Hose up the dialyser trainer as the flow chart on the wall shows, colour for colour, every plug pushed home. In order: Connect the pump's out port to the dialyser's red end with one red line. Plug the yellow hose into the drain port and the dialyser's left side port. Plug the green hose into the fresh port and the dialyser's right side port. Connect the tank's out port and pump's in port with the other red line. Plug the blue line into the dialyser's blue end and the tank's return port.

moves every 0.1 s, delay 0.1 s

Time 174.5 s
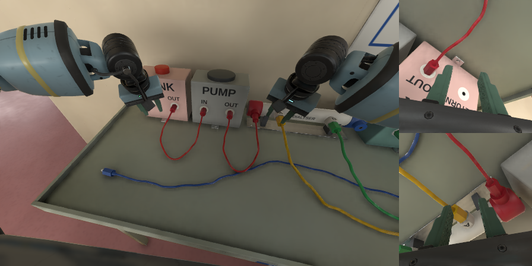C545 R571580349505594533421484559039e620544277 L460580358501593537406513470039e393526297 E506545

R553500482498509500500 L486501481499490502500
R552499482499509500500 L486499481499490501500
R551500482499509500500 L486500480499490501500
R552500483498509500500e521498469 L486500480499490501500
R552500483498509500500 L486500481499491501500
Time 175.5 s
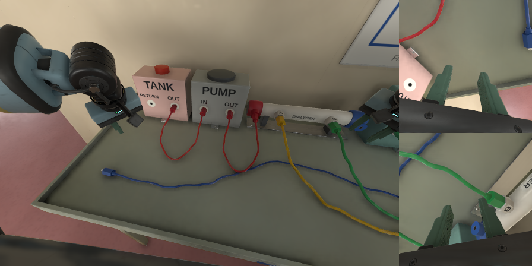C545 R627580330514596525445487583039e641545245 L445580337484594531423508437039e382525288 E506545

R552500482499510500500 L487500481499490501500
R552499482499510500500e506496479 L487500481499490501500e492498491
R552499482499509500500 L487500480499490501500e492498491
R552499483499509500500 L486500480499490501500e492500491
R552500482499509500500 L486501481498490501500e492500491
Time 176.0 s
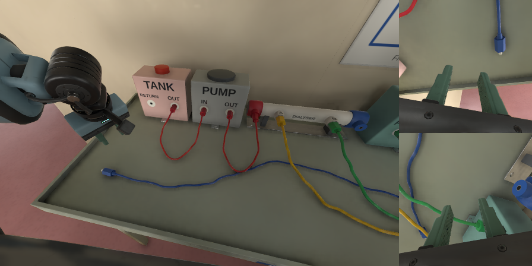C545 R656580320517597520461488591039e644544234 L438580326477594526436506424039e378525284 E506545

R552500482499509500500 L487504481498490501500
R552500482499509500500 L488508482499490501500
R552499482499509500500 L489512484499490501500
R551500482499509500500 L491517488498490501500
R551502483499509501500 L494520491498490501500
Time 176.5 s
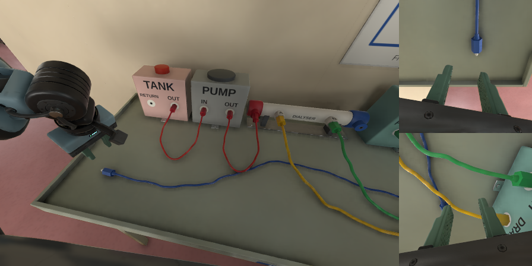C545 R684579310519597515477490597039e645544233 L431585317472594519451503413039e374527280 E506545

R547511485499509500500 L497521494499490501500
R541521486499509500500 L498522497499490501500
R526531491499509500500 L499520499499491501500
R512536496499509500500 L500518499499491500500
R503532499500508500500e500506501 L500513499499492500500
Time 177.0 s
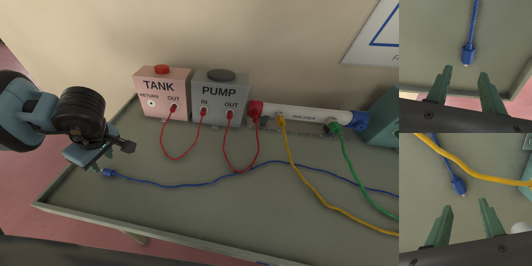C545 R701592304519598510494491599039e643546238 L430596315468594512468501405039e376532283 E506545

R500523500500506500500 L499509499499493500500
R499510500 L500504500
R499504500 L500502499
L500500500500500500500
hold
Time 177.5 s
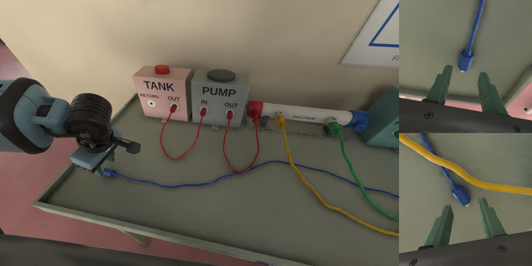C545 R701598304519598509499491600039e644548238 L430599315467594509474500404039e376533285 E506545

hold
hold
L501500500
R501500500
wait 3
R499510499498493500500 L499510501
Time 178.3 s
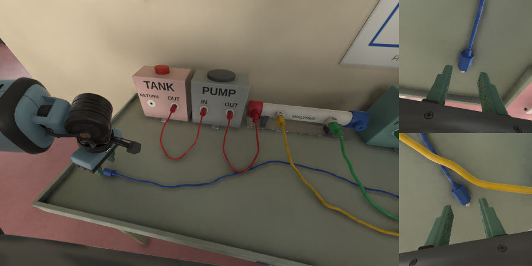C545 R701598304519598509499491600039e643548238 L430599315467594509474500404039e377533285 E506545

R499521498495486500500 L497519502
R499525498494483500500 L497523502
R500522499494484499500 L499520501e502505503
R500514499497490499500 L500513500
R500506500499496500500 L500506500
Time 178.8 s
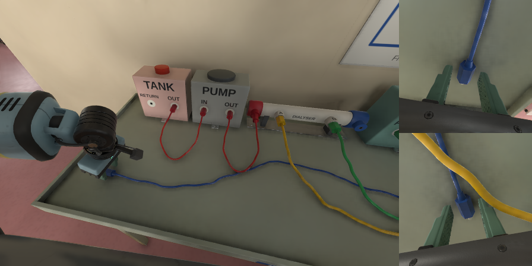C545 R701608303519598505475500597039e643551240 L430608316467594509474500404039e377536286 E506545

R500502500
hold
R500500500
R500500499500500500461 L500499500500500500461
hold
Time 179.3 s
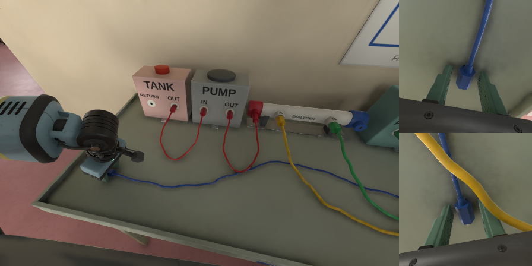C545 R701609303518598505473500596039e643551241 L430609316467594509474500404038e377536286 E506545

L500500500
hold
hold
hold
R500494495500502500500 L498495500
R499487488500505500500 L496488499
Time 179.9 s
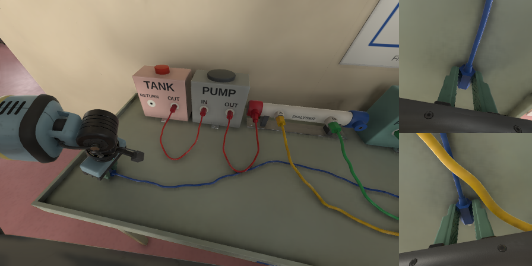C545 R701609303518598505473500596021e643551240 L430609316467594509474500404021e377536286 E506545

R498479479500508500500 L493480498
R497475472500510500500 L491476496
R497471465500511500500 L491472495500499500500
R497471458500512500500 L491471492
R498476452500512501500 L493476488500499500500
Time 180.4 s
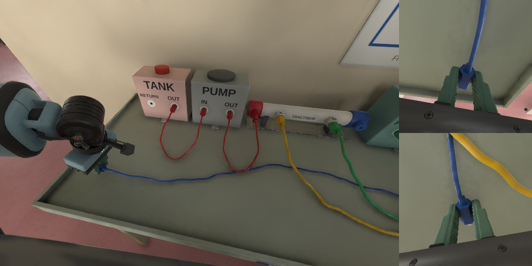C545 R700596288520598502490500600021e646546221 L426596314467594509474500403021e372533279 E506545

R498481449500511501500 L495481485500498501500
R496486448500510501500e498495453 L496485484500498501500
R494489448500508500500e494497452 L496488485e495495490
R489490448500506500500e491499452 L494489488
R483489450500505501500e487496452 L492489492
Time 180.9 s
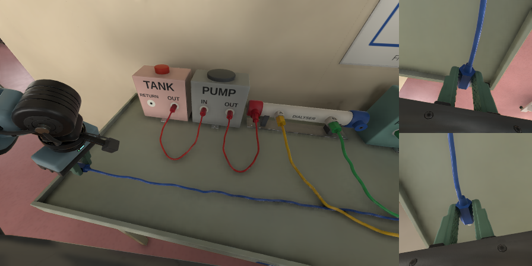C545 R697587261520598499508500600021e644543195 L423587306467594509476500403021e368530273 E506545

R475487456e485496455 L488488500499502500500
R468483462499499500500e483498458 L483487508499505500500
R461479473500496500500 L481483519500507500500
R457478484500493501500 L482483527500509500500
R459477504500489501500e493489489 L489481537501513500500
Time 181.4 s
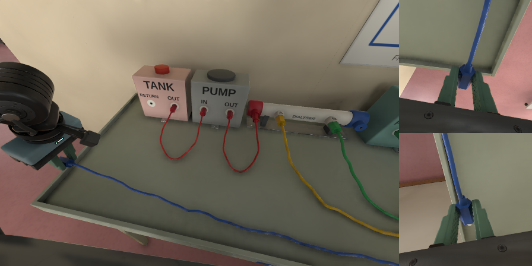C545 R681579241520598499508499600021e635542174 L415579311467594510469499405021e365531267 E506545

R464477524499485501500e502482506 L497481544501515500500
R472481540499482501500e511484523 L507484547500516500500
R481486549500482501500 L515489545500516500500
R487490553500482501500 L520492540501516500500
R489492554500482500500 L521494537501516500500
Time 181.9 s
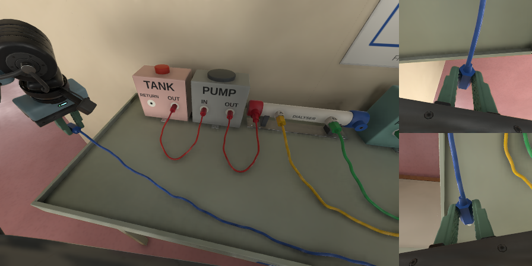C545 R666568257519598504479500598021e641537186 L417571333472594518444499417021e372526277 E506545

R489494553500482500500 L522497534501517500500e519491520
R489495553501483500500 L522499532501517500500e518493518
R487498551501483500500 L522502529501517500500e516496516
R486500548500482500500 L521505526500518499500
R484503544500482500500 L520507523500519499500
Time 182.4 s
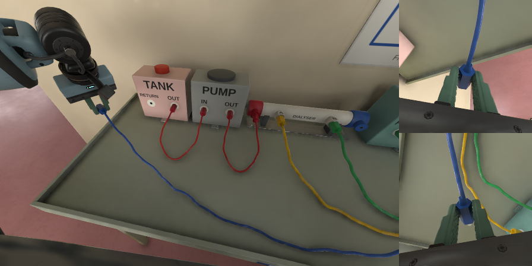C545 R659566285516598510449500586021e646542212 L429570350479594527421499439021e381523287 E506545

R483506540500483500500 L518510519500518500500
R483509538501484499500 L517512517501518500500
R483512536501484500500e498505528 L516514515501518500500
R483515535500483500500e497503525 L516516514500518500500
R484517534500483500500e496505525 L515518514500518499500
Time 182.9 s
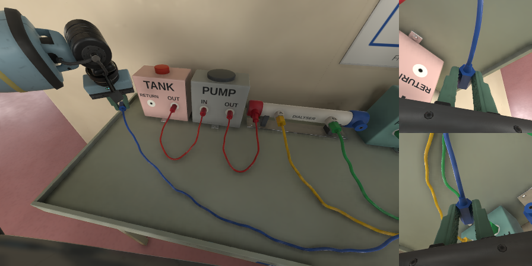C545 R650570306512598514424500566021e645545229 L438577360489594532405499469021e386526292 E506545

R485521536500482500500e494509528 L515519515500518499500
R486524537501482500500 L514520516500518500500
R487526538501482500500 L514520517500517500500
R489529537500482500500 L513522517500516500500
R491524533500485500500 L511517516500514500500
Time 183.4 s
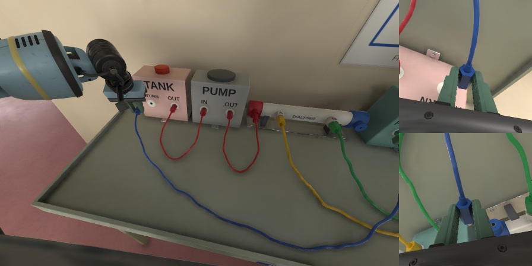C545 R643583326507598517407500537021e641551245 L446588369500594534400500502021e391532297 E506545

R493520527501488500500 L508514514500511500500
R495514519501491500500 L506510509500508499500
R497510512500494500500 L504507506500505500500
R499505506500496500500 L503504503500503500500
R500502502
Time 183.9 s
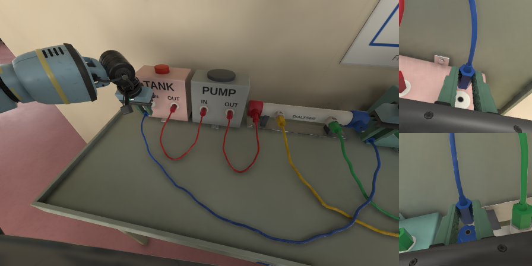C545 R640592338503598518402500519021e637554253 L450594375506594533402500518021e394535300 E506545

hold
hold
hold
R505498503 L497494506
R510497506 L496489511
R509497508 L498491511
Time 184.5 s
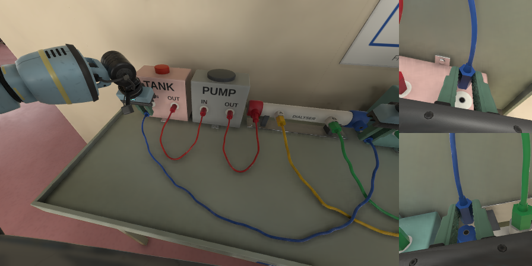C545 R641591339503598519402500518021e637554254 L449592376506594533402500518021e395535300 E506545

R505499507500500499500 L500497508
R502501507 L501501507
R501502507 L501502507
R502502510501500500500 L502502510502500500500
R503501513503500499500 L502501514503500500500e507499503
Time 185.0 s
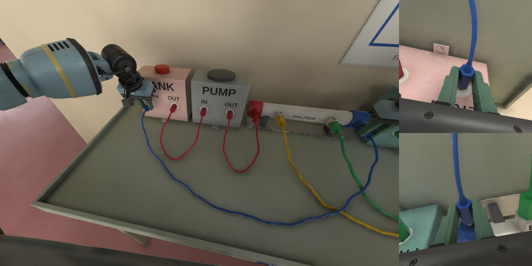C545 R643591343504598518402500518021e634554258 L450591381506594533402500518021e398535302 E506545

R503500517504500499500 L502501517503500499500e509500505
R504499519504500499500 L503501518503500499500e508501504
R504499519 L503501518
R504500519505501499500 L503501516504500500500
L502501516
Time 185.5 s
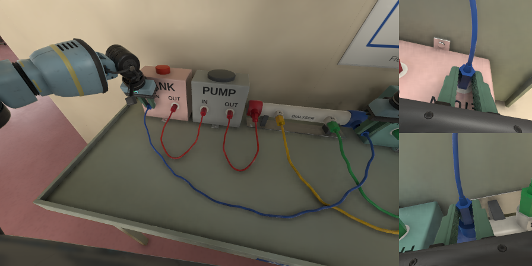C545 R644592347504598518402500518021e632554264 L451592385507594533402500519021e402536306 E506545

R503500515 L502501515
R501499508502500499500 L501500509502500500500
R500498502500500500500 L500500503500500500500
R500498501500500500500 L499500501
R500498501 L499500502500500500500
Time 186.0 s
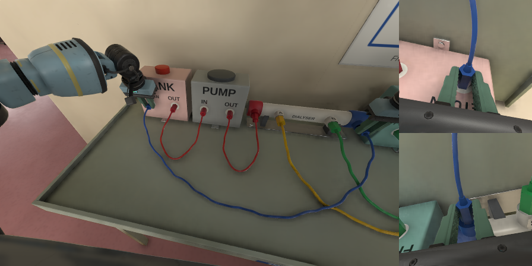C545 R644592345504598518402500518021e633554261 L450591383506594533402500519021e399535303 E506545

hold
hold
R500498501500500500518 L500500502500500500518
hold
R500500501
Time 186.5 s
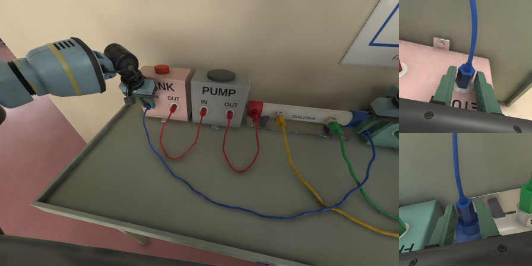C545 R644591345504598518402500519039e633553261 L450591383506594533402500519039e400535303 E506545

hold
R500495499 L500494500
R500485499 L500484500
R500472500e499486503 L500471500
R500460500e498479504 L500460499
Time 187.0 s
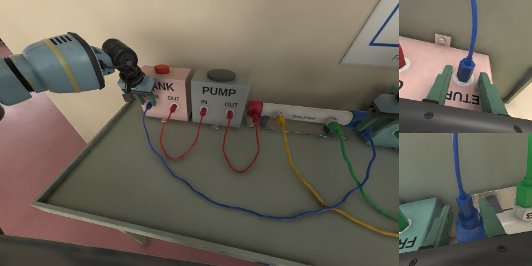C545 R644585345504598518402500518039e633551261 L450585383506594533402500519039e400532303 E506545

R499455493e500481501 L499455493
R497457484e504486494 L497457483
R495465472e511492482 L495466472
R493478462e517498470 L492480461
R492490460e518501465 L492491459
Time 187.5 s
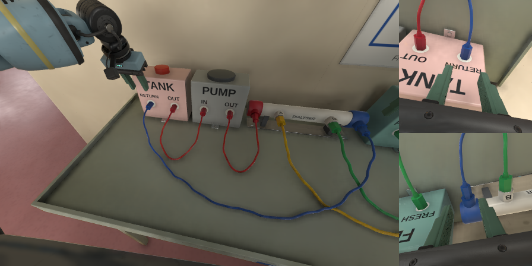C545 R642566334504598519402500518039e637545255 L448566372506594533402500519039e393524296 E506545

R493497464 L493496464
R495500476 L496499476
R498501490 L498501489
L500501498
hold
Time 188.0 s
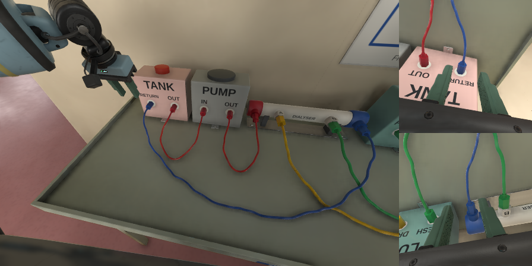C545 R640564324504598519402500518039e641545245 L446565361506594533402500519039e385523291 E506545

R500501500
hold
hold
hold
hold
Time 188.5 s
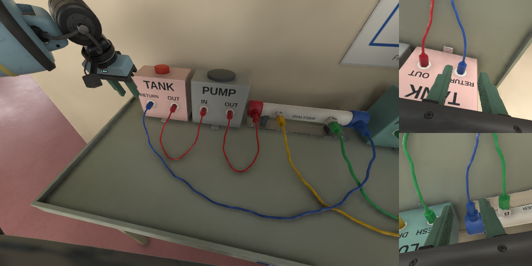C545 R640565324504598518402500518039e641545245 L446565361506594533402500519039e386523291 E506545

hold
hold
hold
hold
hold
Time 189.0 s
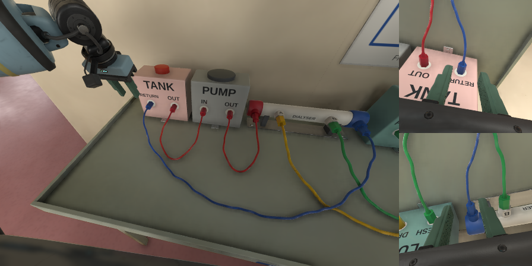C545 R640565324504598518402500518039e641545245 L446565361506594533402500519039e386523291 E506545

done
